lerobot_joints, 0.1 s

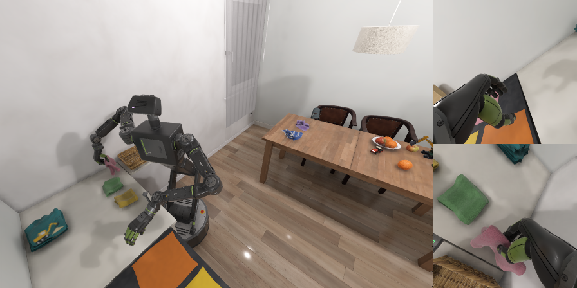R joints 78 142 -106 115 89 -53 -3, 41 -564 892, -39 19 -90, 81 -40 -44, 5, tips 20 40 123, 21 61 126, 5 59 125, -13 55 121, -28 56 109. L joints 71 47 -96 117 6 -50 81, 512 85 919, 38 -16 -91, -84 35 -42, 52, tips 15 -14 124, 21 -80 125, 4 -81 125, -13 -81 122, -27 -83 109. Torso joints 438. Base. Camera 789 621 1774, -78 -23 -58, -26 97 -4
{"right_j1.pos": 78.0, "right_j2.pos": 142.4, "right_j3.pos": -106.4, "right_j4.pos": 115.0, "right_j5.pos": 89.1, "right_j6.pos": -53.3, "right_j7.pos": -2.5, "right_grip.pos": 5, "right_thumb_x.pos": 19.6, "right_thumb_y.pos": 40.0, "right_thumb_z.pos": 122.8, "right_index_x.pos": 21.1, "right_index_y.pos": 61.3, "right_index_z.pos": 125.6, "right_middle_x.pos": 4.6, "right_middle_y.pos": 58.8, "right_middle_z.pos": 124.7, "right_ring_x.pos": -12.6, "right_ring_y.pos": 54.9, "right_ring_z.pos": 121.3, "right_little_x.pos": -28.0, "right_little_y.pos": 56.5, "right_little_z.pos": 109.3, "left_j1.pos": 70.7, "left_j2.pos": 46.8, "left_j3.pos": -96.2, "left_j4.pos": 117.5, "left_j5.pos": 6.1, "left_j6.pos": -50.3, "left_j7.pos": 81.4, "left_grip.pos": 54, "left_thumb_x.pos": 14.9, "left_thumb_y.pos": -13.6, "left_thumb_z.pos": 124.4, "left_index_x.pos": 21.1, "left_index_y.pos": -80.1, "left_index_z.pos": 125.3, "left_middle_x.pos": 4.2, "left_middle_y.pos": -80.6, "left_middle_z.pos": 125.2, "left_ring_x.pos": -12.7, "left_ring_y.pos": -80.9, "left_ring_z.pos": 121.7, "left_little_x.pos": -27.3, "left_little_y.pos": -82.6, "left_little_z.pos": 108.9, "t1.pos": 437.9, "forward.pos": 0.0, "left.pos": 0.0, "turn_left.pos": 0.0}

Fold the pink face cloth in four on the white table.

{"right_j1.pos": 77.0, "right_j2.pos": 137.1, "right_j3.pos": -107.5, "right_j4.pos": 112.1, "right_j5.pos": 89.1, "right_j6.pos": -52.5, "right_j7.pos": -0.7, "right_grip.pos": 0, "right_thumb_x.pos": 17.6, "right_thumb_y.pos": 56.0, "right_thumb_z.pos": 115.9, "right_index_x.pos": 20.5, "right_index_y.pos": 48.5, "right_index_z.pos": 121.4, "right_middle_x.pos": 4.7, "right_middle_y.pos": 54.6, "right_middle_z.pos": 122.8, "right_ring_x.pos": -12.6, "right_ring_y.pos": 55.6, "right_ring_z.pos": 121.2, "right_little_x.pos": -28.0, "right_little_y.pos": 56.4, "right_little_z.pos": 109.3, "left_j1.pos": 70.9, "left_j2.pos": 46.9, "left_j3.pos": -96.2, "left_j4.pos": 117.7, "left_j5.pos": 6.4, "left_j6.pos": -50.4, "left_j7.pos": 81.3, "left_grip.pos": 54, "left_thumb_x.pos": 15.1, "left_thumb_y.pos": -13.2, "left_thumb_z.pos": 124.4, "left_index_x.pos": 21.1, "left_index_y.pos": -80.3, "left_index_z.pos": 125.3, "left_middle_x.pos": 4.2, "left_middle_y.pos": -80.2, "left_middle_z.pos": 125.2, "left_ring_x.pos": -12.6, "left_ring_y.pos": -80.6, "left_ring_z.pos": 121.8, "left_little_x.pos": -27.2, "left_little_y.pos": -81.9, "left_little_z.pos": 108.9, "t1.pos": 436.3, "forward.pos": 0.0, "left.pos": 0.1, "turn_left.pos": 0.0}
